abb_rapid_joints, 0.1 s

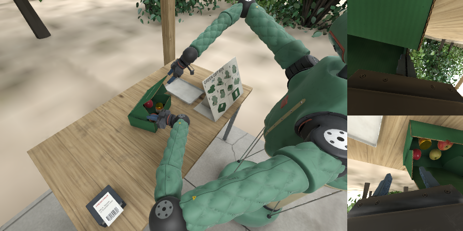R joints 118 46 -122 119 64 -54 62, 795 -166 234, 59 11 -80, -34 93 -12, 74. L joints 81 43 -105 120 -10 -79 104, 815 117 136, 99 1 -16, -1 100 -1, 2. Torso joints 618. Base. Camera 451 651 843, 24 -62 -74, -94 -35 -1
T_ROB_R: MoveAbsJ [118.2,45.6,-122.3,118.9,64.0,-54.2,61.7], vmax, fine, tool0;
T_ROB_R: g_MoveTo 74.3;
T_ROB_L: MoveAbsJ [81.2,42.6,-105.2,119.8,-10.4,-79.1,104.2], vmax, fine, tool0;
T_ROB_L: g_MoveTo 1.9;
Set_torso [617.6];
Set_base [0.0,0.0,0.0];

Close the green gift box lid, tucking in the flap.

T_ROB_R: MoveAbsJ [121.9,46.8,-123.5,115.2,80.3,-52.7,33.9], vmax, fine, tool0;
T_ROB_L: MoveAbsJ [81.1,42.4,-105.4,119.7,-11.1,-79.4,104.2], vmax, fine, tool0;
T_ROB_L: g_MoveTo 0.0;
